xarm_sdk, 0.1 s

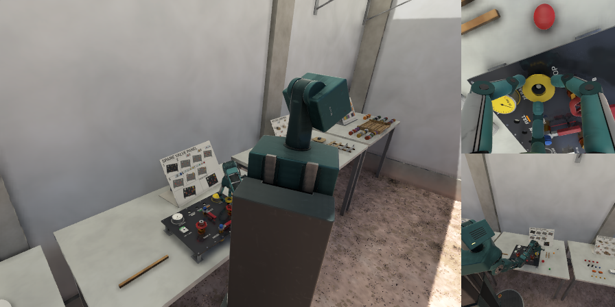R 499 348 101, 0 0 -100, -96 -29 0, 47, tips 0 -32 152, 27 16 152, -27 16 152. Base. Camera -569 -42 899, 85 32 -42, 36 -93 4
arm.set_servo_cartesian([498.9, 348.4, 100.6, 179.8, -0.1, -72.9])
arm.set_gripper_position(269)
arm.move_thumb(0.0, -31.9, 152.0)
arm.move_index(27.3, 15.8, 151.9)
arm.move_middle(-27.4, 15.8, 152.2)
base.move(0.0, 0.0, 0.0)

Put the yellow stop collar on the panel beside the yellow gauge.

arm.set_servo_cartesian([498.5, 348.7, 94.3, 179.9, -0.1, -72.9])
arm.set_gripper_position(186)
arm.move_thumb(0.0, -24.3, 149.6)
arm.move_index(16.9, 10.1, 148.3)
arm.move_middle(-18.1, 10.0, 149.2)
base.move(-0.1, 0.0, 0.0)
